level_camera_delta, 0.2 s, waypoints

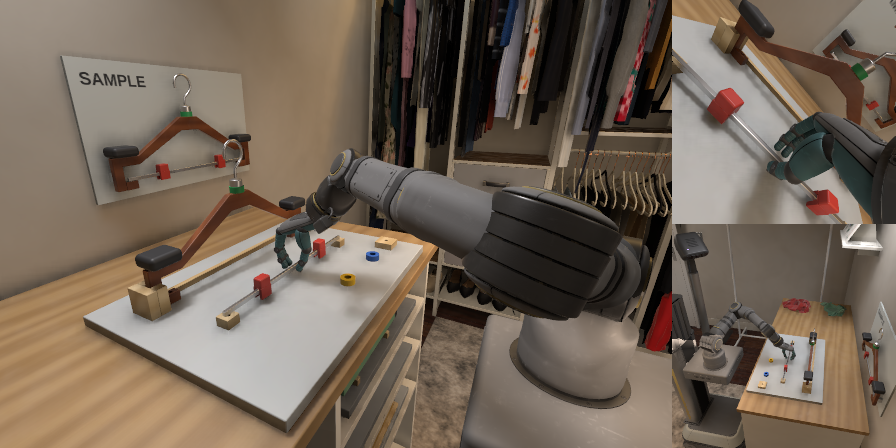R -82 282 579, -7 100 4, -88 -8 48, 16, tips 13 25 104, 18 54 105, 3 54 105. Base. Camera 1166, 0 33 94, 100 0 0

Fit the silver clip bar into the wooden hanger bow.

R500501500500500500498t500502500i500497500m500497500 B500500500
